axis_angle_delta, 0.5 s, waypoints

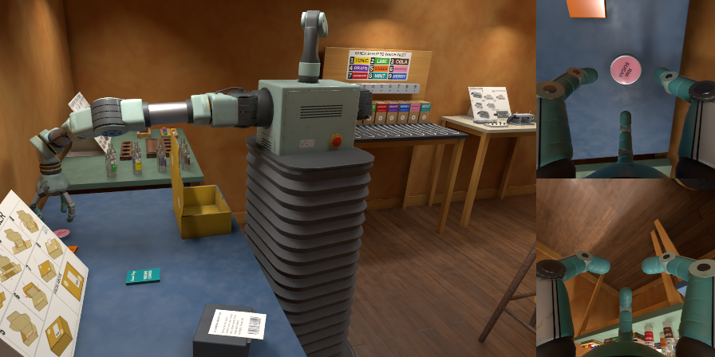R 504 -130 136, 14 0 -99, -13 99 -2, 44, tips 0 -30 133, 26 15 132, -26 15 133. L 269 759 80, 0 0 -100, -22 98 0, 79, tips 0 48 147, 41 -24 146, -41 -24 147. Base. Camera -1035 643 660, 84 -41 -35, -42 -91 5

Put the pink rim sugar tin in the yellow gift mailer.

right rotation: 1.00 0.04 0.00 0.1; gripper: 4.4; thumb: 0.0 -0.1 0.0; index: 0.0 0.0 0.0; middle: 0.0 0.0 0.0
left position: 0.1 0.0 -5.3; gripper: 6.5; thumb: 0.0 -0.9 -0.1; index: -0.9 0.6 -0.1; middle: 1.0 0.5 -0.1
base: 0.0 0.0 0.0
